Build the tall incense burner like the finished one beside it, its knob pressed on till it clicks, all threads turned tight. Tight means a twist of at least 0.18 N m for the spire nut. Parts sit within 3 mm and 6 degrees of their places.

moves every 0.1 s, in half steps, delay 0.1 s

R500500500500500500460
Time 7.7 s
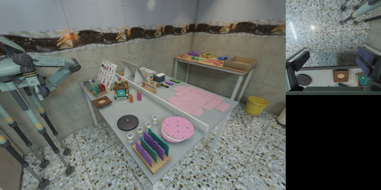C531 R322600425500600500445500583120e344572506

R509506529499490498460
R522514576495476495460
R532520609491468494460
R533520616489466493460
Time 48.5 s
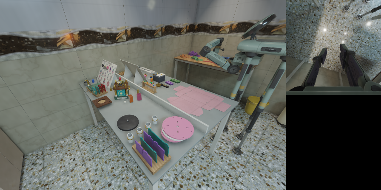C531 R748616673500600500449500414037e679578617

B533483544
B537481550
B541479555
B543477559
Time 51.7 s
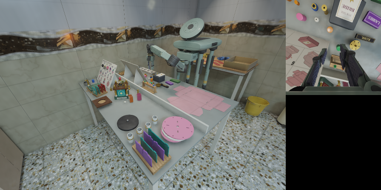C531 R517617602500600500582500443037e568578531

hold
hold
hold
hold
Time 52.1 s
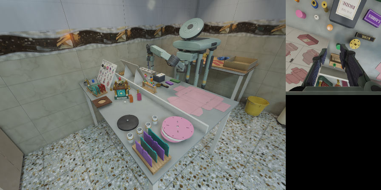C531 R517617601500600500583500444037e568578530

hold
R476510546
R452520593500502500500e415506561
R443526613e394520578
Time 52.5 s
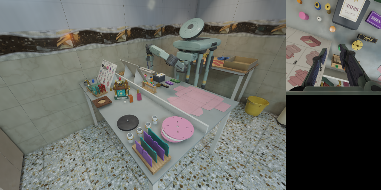C531 R514618607500600500583500444037e565577532

R443528613500502500500
R445526612
R445524612501504502500
R444524614
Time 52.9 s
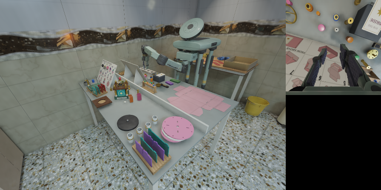C531 R502623632501600499582499442037e545580551

R443526613501502502500
R443526611501502502500
R443524611501504502500
R443524611
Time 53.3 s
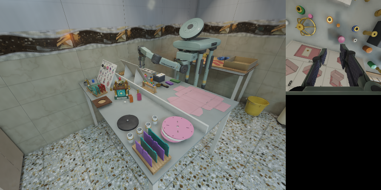C531 R490629656501600500580499440037e532582575

R443526611
R448530600501502502500
R458532586
R470530561
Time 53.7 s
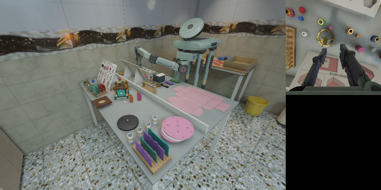C531 R479635679501600500579499439037e527588601

R481526534500502502500
R490516514
hold
hold
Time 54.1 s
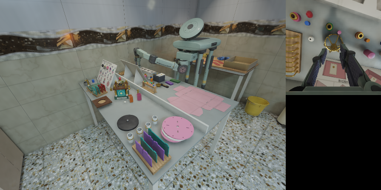C531 R475639685501600500579499438037e526592613

hold
R500524498
R503546497
R501544496
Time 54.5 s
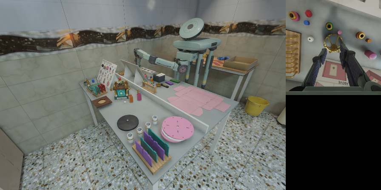C531 R475643685500600500579500438037e526593612

R500526500502500500477
R500512500
hold
hold
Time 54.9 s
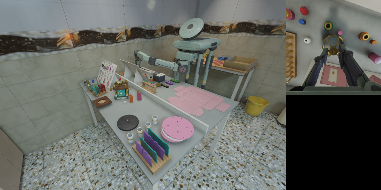C531 R475648685500600500579500438026e525596609

hold
hold
hold
R501500502
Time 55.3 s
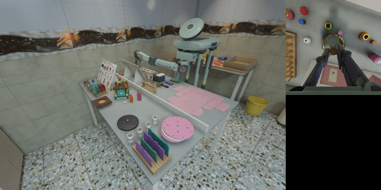C531 R475648685500600500579500438023e525596609

hold
hold
hold
R500448500
R500396498
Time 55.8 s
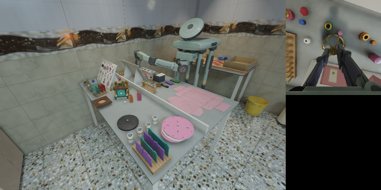C531 R476648685500600500579500438022e525596609

R507380487
R511400472
R518428445
R527450416501498502500
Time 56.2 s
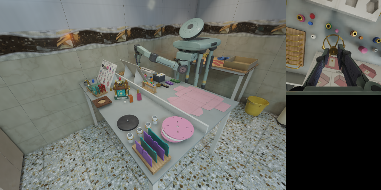C531 R477628683500600501579501438022e528586610

R537464396
R541472387
R540478389502500499500
R539478386
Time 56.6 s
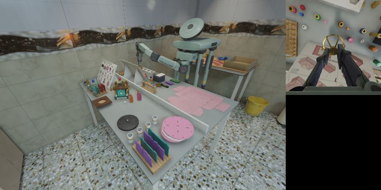C531 R484617662498600502579503439022e531579586

R540476384502500500500
R542476383
R542476383500498500500
R541478387502498499500
